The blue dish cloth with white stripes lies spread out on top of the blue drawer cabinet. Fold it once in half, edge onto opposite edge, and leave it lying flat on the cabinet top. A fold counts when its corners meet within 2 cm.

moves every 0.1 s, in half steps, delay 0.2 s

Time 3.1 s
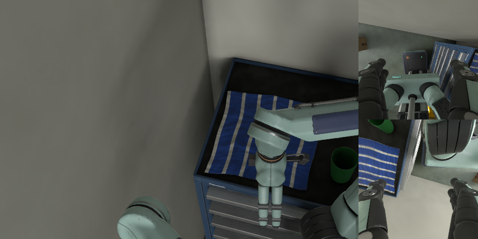C558 R519837410500600500491500400152t500408677i515590678m485590678e606784419 L455832360500600500509500600153t500592677i515409678m485409678e509770290

hold
R498504518500518500500t500504500i500497500m500497500
R493508546500546500500t500507500i500493500m500493500
R492512566500564500500t500510500i500490500m500490500
R491516572500568500500t500510500i500490500m500490500
R489518573500568500500t500509500i500490500m500490500
R491518574503568501500t500507500i500490500m500490500
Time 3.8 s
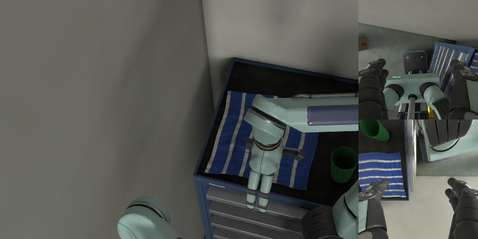C558 R518839421500600499458499409142t500417677i515581679m485581679e606783415 L455832360500600500509500600153t500592677i515409678m485409678e509770290

R490520577503568501500t500506499i500490499m500490499
R490522577503568501500t500506499i500490499m500490499
R488524581502568499500t500506500i500489500m500489500
R487526584502568499500t500507500i500489500m500489500
R489528583503568501500t500508500i500489500m500489500
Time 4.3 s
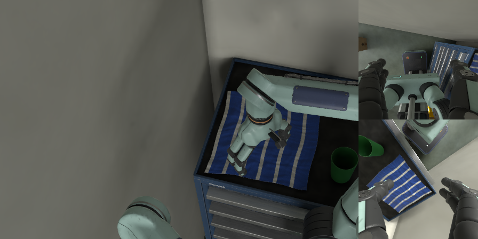C558 R515844441500600499412500452114t500429676i515565678m485565678e599777410 L455832360500600500509500600153t500592677i515409678m485409678e509770290

R490528580503568501500t500509500i500489500m500489500
R489526576501568502500t500509500i500489500m500488500
R489528573501568502500t500509500i500488500m500488500
R489530573503568501500t500509500i500489500m500489500
R489530573503568501500t500509500i500495500m500495500
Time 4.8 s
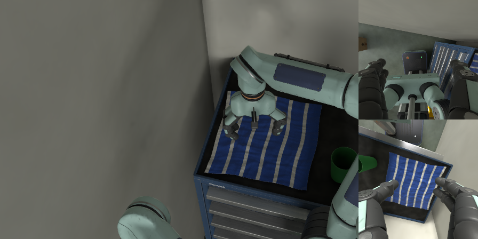C558 R512852462500600499401500514086t500441677i515549678m485549678e585771412 L455832360500600500509500600153t500592677i515409678m485409678e509770290

R489532573503568501500t500509500i500496500m500496500
R489536573503568501500t500510500
R489540576501568502500t500503500i500496500m500496500
R487544580501568502500t500512498i500488498m500489498
R488548581503568501500t500502500i500499500m500500501
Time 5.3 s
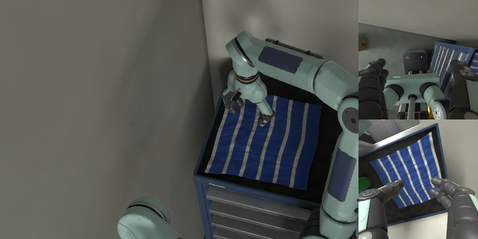C558 R510861482500600499429501570063t500455677i515540678m485540678e569769418 L455832360500600500509500600153t500592677i515409678m485409678e509770290

R488552581503568501500t500504500i500499500m500499500
R487552577501568502500t500498501i500506501m500505501
R488554574501568502500m500503500
R488556571503568501500
R489556568503566501500
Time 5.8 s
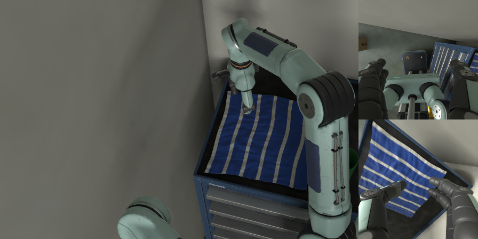C558 R507874504500600499485501599056t500459677i515538678m485537678e550773430 L455832360500600500509500600153t500592677i515409678m485409678e509770290

R492542549501548502500
R496520522
hold
hold
R499498498502500499500
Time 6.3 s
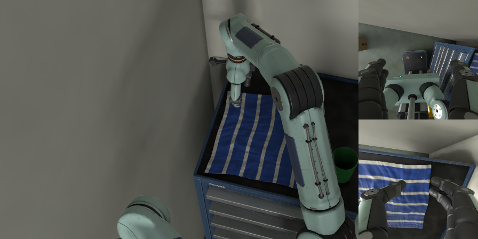C558 R506885516500600499525501597058t500459677i515539678m485539678e536780441 L455832360500600500509500600153t500592677i515409678m485409678e509770290

hold
R498504501
R497522507
R496538515500498500500
R496548512
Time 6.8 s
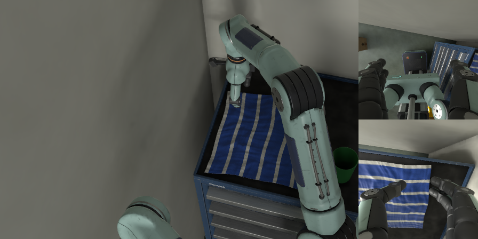C558 R505885516500600500525500597058t500459677i515539678m485539678e536780440 L455832360500600500509500600153t500592677i515409678m485409678e509770290

R497546507
R498536501
R500526500
R502514499
hold
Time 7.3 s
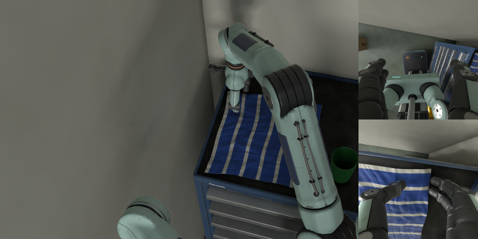C558 R505896518500600500524500597058t500459677i515539678m485539678e531784445 L455832360500600500509500600153t500592677i515409678m485409678e509770290

hold
R499506496t500502500i500498500m500498500
R499504491t500505500i500495500m500495500
R498504489
R499504491t500505500i500495500m500495500
R500504493t500504500i500495500m500495500
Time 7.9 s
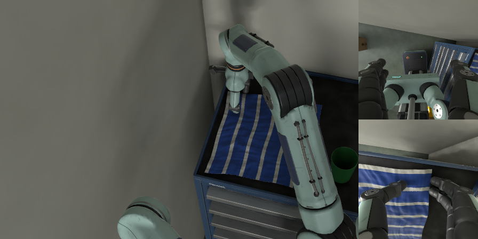C558 R505896518500600500524500597055t500461676i515538678m485539678e531784445 L455832360500600500509500600153t500592677i515409678m485409678e509770290

R500504493t500504500i500495500m500495500
R500504493t500504500i500495500m500495500
R498504494t500504500i500495500m500495500
R498504494t500504500i500495500m500495500
R497504492t500504500i500495500m500495500
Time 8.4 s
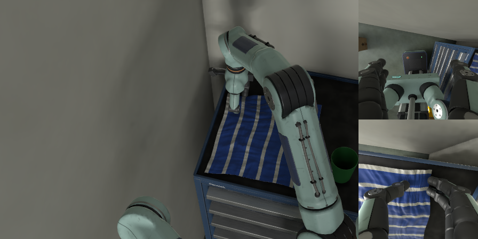C558 R504896516500600500524500597042t500468676i515531678m485532678e532783444 L455832360500600500509500600153t500592677i515409678m485409678e509770290

R499504491i500495500m500495500
R499504491t500504501i500495500m500495500
R498504494t500503501i500495500m500495500
R498504494t500503501i500495500m500495500
R498504494t500504500i500495500m500495500
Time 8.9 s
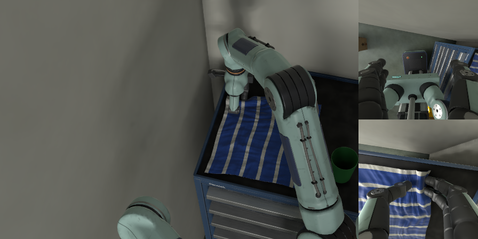C558 R504897514500600500524500597029t500474676i515525678m485525678e532782443 L455832360500600500509500600153t500592677i515409678m485409678e509770290

R499504491t500504500i500495500m500495500
R500504493t500504500i500495500m500495500
R498504494t500503501i500495500m500495500
R498504494t500503501i500495500m500495500
R498504494t500503501i500495500m500495500
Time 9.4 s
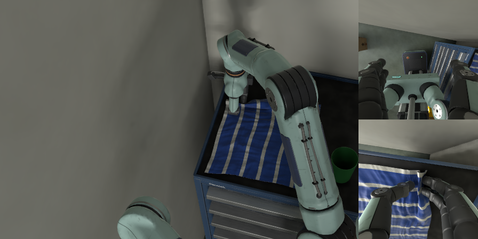C558 R503897513500600500524500597015t500480676i515517678m485518678e533782442 L455832360500600500509500600153t500592677i515409678m485409678e509770290

R498504494t500504501i500495500m500495500
R498504494t500504501i500495500m500495500
R498504494t500504500i500495500m500495500
Rt500504500i500495500m500495500
Rt500504500i500495500m500495500
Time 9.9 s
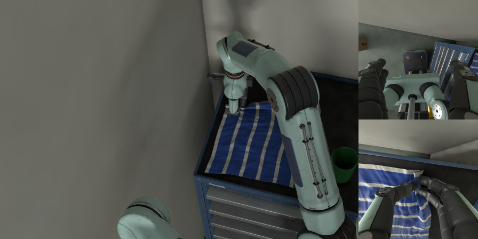C558 R503896511500600500524500597001t500487676i515510678m485511678e533781441 L455832360500600500509500600153t500592677i515409678m485409678e509770290

Rt500504501i500495500m500495500
Rt500501500i500497499m500498499
Rt500506498i500494498m500494498
R501504497t500509496i500491496m500491496
R498484489t500510496
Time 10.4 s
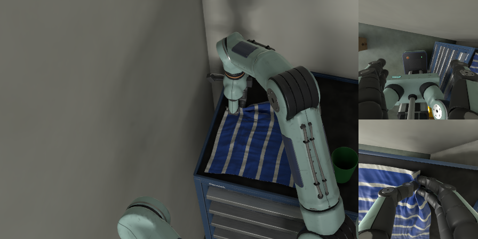C558 R503896511500600500524500597000t500490677i515507679m485507679e534781441 L455832360500600500509500600153t500592677i515409678m485409678e509770290

R494462480i500491496
R490450471
R488452462
R485460454
R483464446500502500500
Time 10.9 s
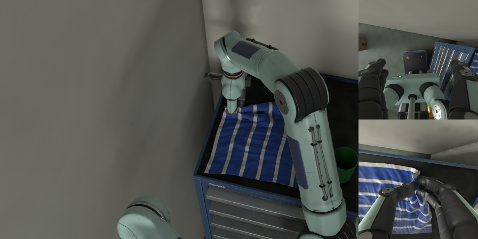C558 R501889506500600501524500597000t500490677i515507679m485507679e537778437 L455832360500600500509500600153t500592677i515409678m485409678e509770290

R478472437
R477482431498502501500
R477500431497502499500
R478514433
R477524435500502500500
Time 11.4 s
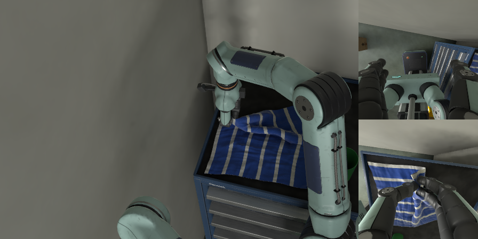C558 R496882490499600501526500597000t500490677i515507679m485507679e547772430 L455832360500600500509500600153t500592677i515409678m485409678e509770290

R479530442500502500500
R483534451
R487536460
R491534470
R494530477
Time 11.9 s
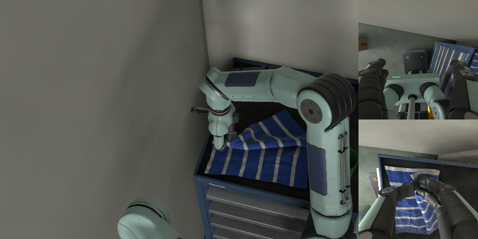C558 R491889475500600500527499596000t500490677i515507679m485507679e549771428 L455832360500600500509500600153t500592677i515409678m485409678e509770290

R496518488
hold
hold
hold
R498494494
R498490489
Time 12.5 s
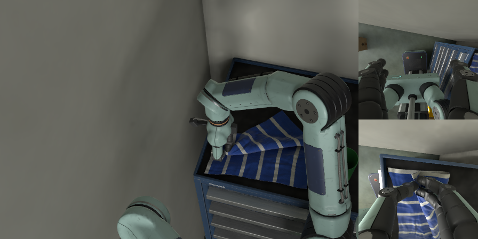C558 R490894471500600500527500596000t500490677i515507679m485507679e547772428 L455832360500600500509500600153t500592677i515409678m485409678e509770290

R496496488
R498506489
R498508494
hold
hold
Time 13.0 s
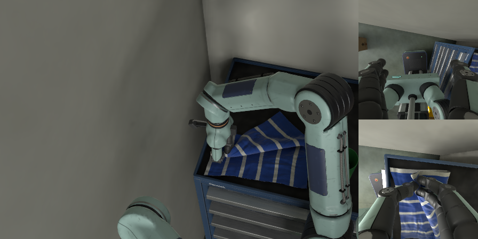C558 R489894469500600500527500596000t500490677i515507679m485507679e548771428 L455832360500600500509500600153t500592677i515409678m485409678e509770290

R497500492496502501500t500509496
R493498483492502503500t500499498i500501498m500502498
R492496474489500502500t500482500i500519500m500519500
R492494467489500502500t500472500i500531500m500528500
R490494461492500503500t500472500i500529500m500526500
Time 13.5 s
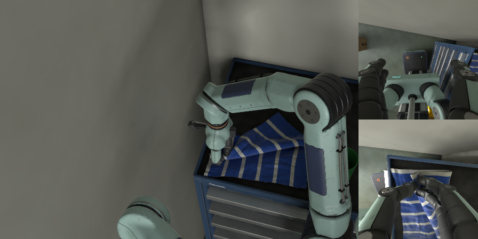C558 R488894467499600497528503596000t500490677i515507679m485507678e548772428 L454832360500600500509500600153t500592677i515409678m485409678e509770290

R489494456t500483500i500519500m500519500
R488490455502500499500
R489484459506500498500i500503500m500505500
R490478468511500498500
R495472479512498496500
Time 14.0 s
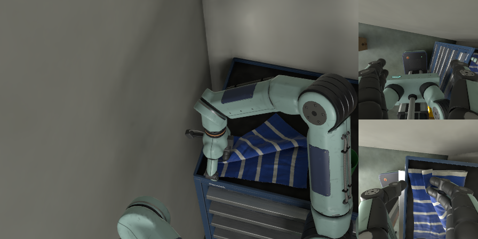C558 R486892456498600493527507596057t500459677i515539679m485538678e550771426 L455832360500600500509500600153t500592677i515409678m485409678e509770290

R518464498508486497500
R541458518502474499500
R557468536500466500500
R563482549500464500500
R564494558499464498500
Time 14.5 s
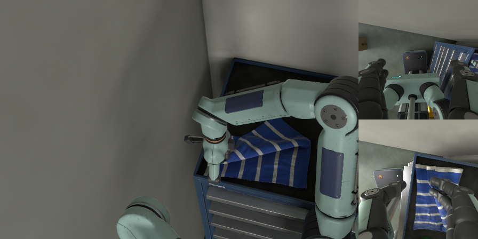C558 R488884453500600500518500598058t500459677i515539678m485540678e559770423 L454832360500600500509500600153t500592677i515409678m485409678e509770290

R567496566499464498500
R570498570500462500500
R572498572502462499500
R572502572502462499500
R569508572502462499500
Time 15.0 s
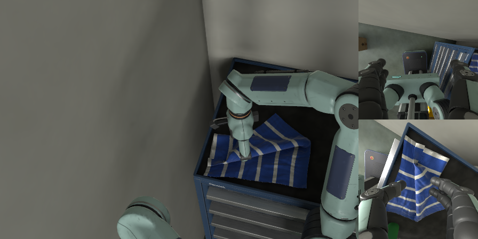C558 R506881469499600500484500599058t500459677i515539678m485540678e569770421 L454832360500600500509500600153t500592677i515409678m485409678e509770290

R565516569502464499500
R561520567502466499500
R556522563502468499500
R549522554502472499500
R530514533502484499500
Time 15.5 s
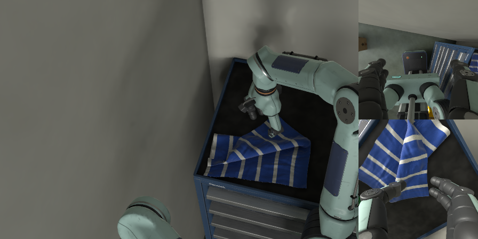C558 R524884488499600500452500588058t500459677i515539678m485540678e567771424 L455832360500600500509500600153t500592677i515409678m485409678e509770290

hold
hold
R501498497500500500500
hold
R500500500
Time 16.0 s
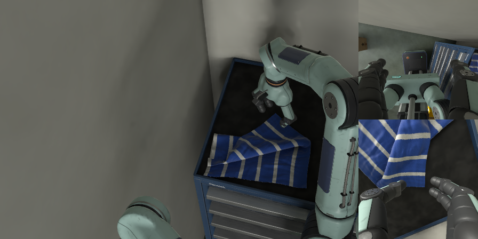C558 R531887496500600500441500581058t500459677i515539678m485540678e562771426 L455832360500600500509500600153t500592677i515409678m485409678e509770290

R499502498
R498512487500494500500
R496524476500490500500
R497534478500490500500
R497536485500494500500
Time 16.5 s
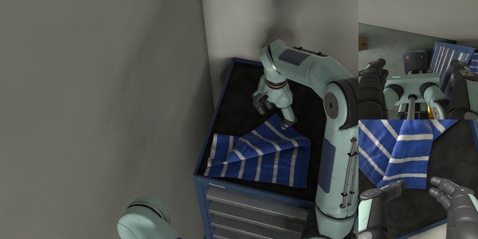C558 R531889494500600500439500579058t500459677i515539678m485540678e563771426 L455832360500600500509500600153t500592677i515409678m485409678e509770290

R498532494
R502524499
R502514499
hold
hold
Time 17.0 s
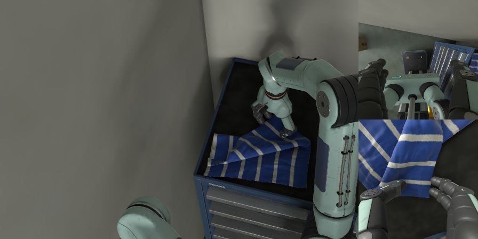C558 R530896491500600500436500577058t500459677i515539678m485540678e559772428 L455832360500600500509500600153t500592677i515409678m485409678e509770290

hold
R502504496t500503500i500496500m500497500
R505504494t500505500i500495500m500495500
R506504491t500505500
R504504492t500505500i500495500m500495500
R504504495t500504500i500495500m500495500
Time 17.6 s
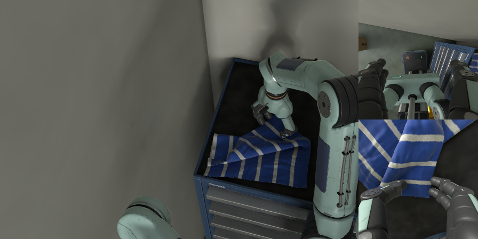C558 R531896491500600500436500577054t500461676i515538678m485538678e560771427 L455832360500600500509500600153t500592677i515409678m485409678e509770290

R504504495t500504500i500495500m500495500
R505504494t500504500i500495500m500495500
R505504494t500504500i500495500m500495500
R505504494t500504500i500495500m500495500
R504504495t500504501i500495500m500495500
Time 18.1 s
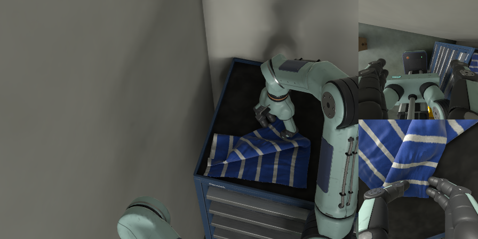C558 R532896489500600500436500577042t500468676i515533678m485531678e562771427 L455832360500600500509500600153t500592677i515409678m485409678e509770290

R504504495t500504501i500495500m500495500
R505504494t500504500i500495500m500495500
R504504495t500504500i500495500m500495500
R504504495t500504500i500495500m500495500
R505504494i500495500m500495500
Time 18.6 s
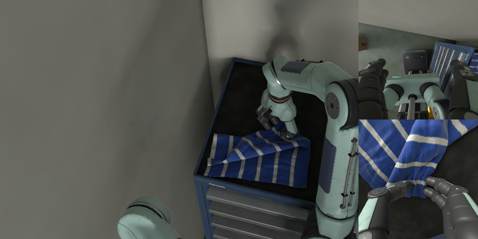C558 R533896488500600500436500577028t500475676i515526678m485524678e563771426 L455832360500600500509500600153t500592677i515409678m485409678e509770290

R505504494t500504501i500495500m500495500
R504504495t500503501i500495500m500495500
R504504495t500503501i500495500m500495500
R504504495t500504501i500495500m500495500
R504504495t500504501i500495500m500495500
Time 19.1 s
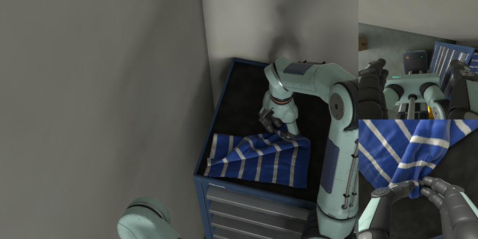C558 R534896487500600500436500577015t500481676i515519678m485517678e565771425 L455832360500600500509500600153t500592677i515409678m485409678e509770290

R504504495t500504501i500495500m500495500
R504506495t500504500i500495500m500495500
Rt500504500i500495500m500495500
R502504499t500504501i500495500m500495500
Rt500504501i500494500m500494500
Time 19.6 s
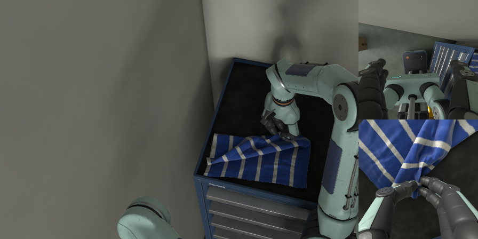C558 R535896485500600500436500577001t500488676i515512678m485510678e567771424 L455832360500600500509500600153t500592677i515409678m485409678e509770290

Rt500499500i500494499
Rt500501500i500497500m500497499
Rt500505498i500496498m500495497
R502502496500502500500t500509497i500495497m500493497
R503482491500512500500t500510496i500493496m500491496
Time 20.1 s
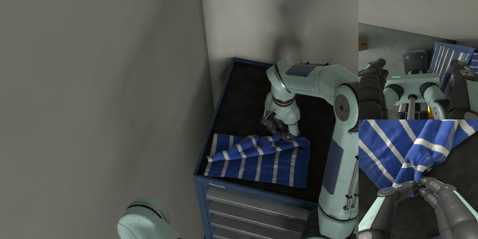C558 R535896485500600500436500577000t500490677i515507679m485507679e568771424 L454832360500600500509500600153t500592677i515409678m485409678e509770290

R504460485500524500500
R505454479500532500500i500493497e548500471
R506462477500534500500
R503474476500534500500
R502478474498534501500
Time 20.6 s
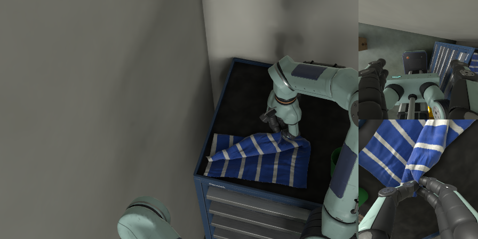C558 R536889481500600501451499587000t500491677i515508678m485507679e575771419 L455832360500600500509500600153t500592677i515409678m485409678e509770290

R503482473497534499500
R503486473499534498500
R504492471500534500500
R504498468500534500500
R507504468500534500500
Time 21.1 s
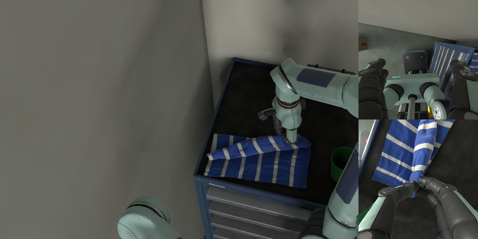C558 R537884475500600500481500598000t500491677i515508678m485507679e581770412 L455832360500600500509500600153t500592677i515409678m485409678e509770290

R509510467498534501500
R512516465498534501500
R515522463500532500500
R518528463500528500500
R519532468500520500500
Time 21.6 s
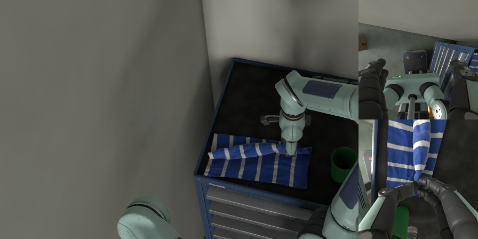C558 R540886466500600500513500599000t500491677i515508678m485507679e585770406 L455832360500600500509500600153t500592677i515409678m485409678e509770290

R520532476500514500500
R517528483500508500500
R510516490
hold
hold
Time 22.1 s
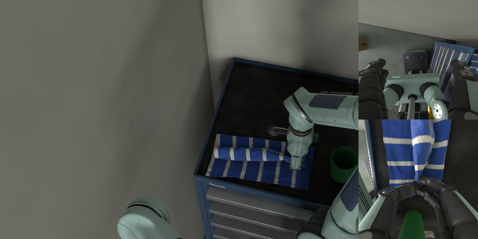C558 R544894459500600500527500596000t500491677i515508678m485507679e585769402 L455832360500600500509500600153t500592677i515409678m485409678e509770290

hold
R497498492t500506497i500495498m500494497
R495498482t500496499i500505499m500505499
R493498473t500484500i500516500m500517500
R491496470t500480500i500520500m500520500
R492496467m500517500
R492496467t500492500
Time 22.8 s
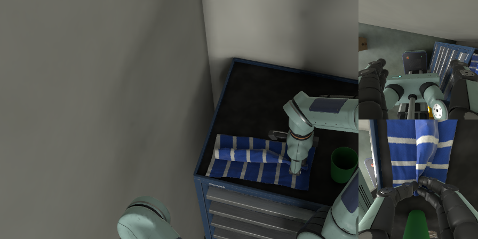C558 R544894455500600501527500596003t500487676i515512678m485511678e586769400 L455832360500600500509500600153t500592677i515409678m485409678e509770290

R490492468e520506484
R490484471m500501500
R493476476
R496468483
R501466502
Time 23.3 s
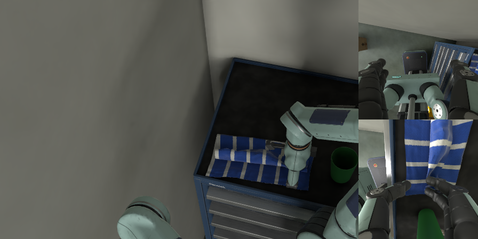C558 R541892447500600501527499596035t500471676i515528678m485528678e591770394 L455832360500600500509500600153t500592677i515409678m485409678e509770290

R507468524
R514478549
R516490559
R511498541
hold
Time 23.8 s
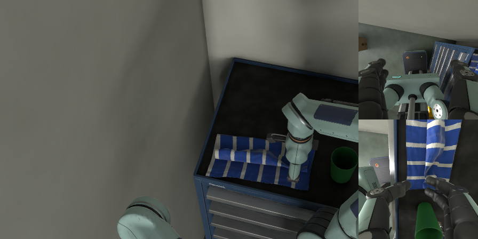C558 R542884450499600501527500596035t500471676i515528678m485528678e594771391 L455832360500600500509500600153t500592677i515409678m485409678e509770290

hold
hold
R504504512497498499500t500501500i500498500m500499500
R508510526496496501500t500505500i500495500m500495500
R509516530496496501500t500508500i500492500m500492500
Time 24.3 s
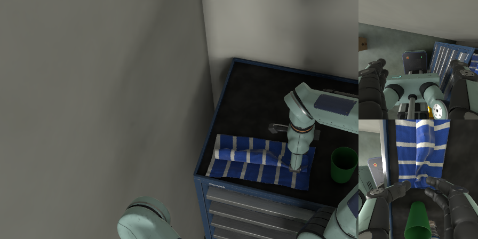C558 R544884455500600500527500596035t500471676i515528678m485528678e592771394 L455832360500600500509500600153t500592677i515409678m485409678e509770290

R508516529496496501500t500511500i500489500m500489500
R507518527498496501500t500505500i500497500m500496500
R507518527498498501500t500503499i500497499m500497499
R507520524t500501500i500499500m500499500
R509520523t500504500i500495500m500496500
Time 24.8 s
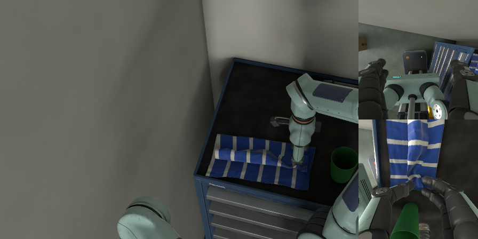C558 R546887462499600496523504597015t500481676i515518678m485519678e587770402 L455832360500600500509500600153t500592677i515409678m485409678e509770290

R506524520
R506526515t500501500i500499500m500499500
R503526508t500503499i500498499m500498499
R501522502t500501500i500499500m500499500
R500514500i500499500
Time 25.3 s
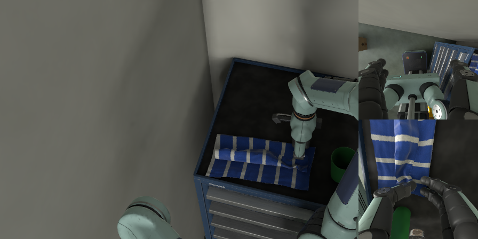C558 R547894468499600495523505597009t500484676i515515678m485516678e581769410 L455832360500600500509500600153t500592677i515409678m485409678e509770290

Rt500502499i500498499m500498499
Rt500506498i500496499m500496499
Ri500496499m500496499
R501502497
Rt500503499i500498500m500498500
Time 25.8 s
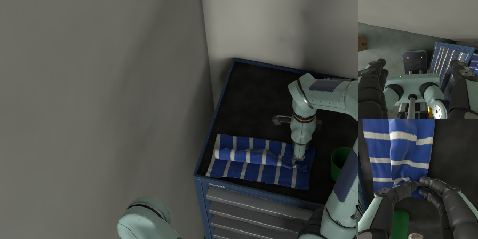C558 R547897469499600496523504597003t500487675i515512677m485513676e579769412 L455832360500600500509500600153t500592677i515409678m485409678e509770290

hold
Rt500501500
R498500494t500495502i500504502m500504502
R497500485t500475506i500524505m500524505
R495500479502500499500t500455505i500540505m500541505
R495502479t500452502i500548503m500547503
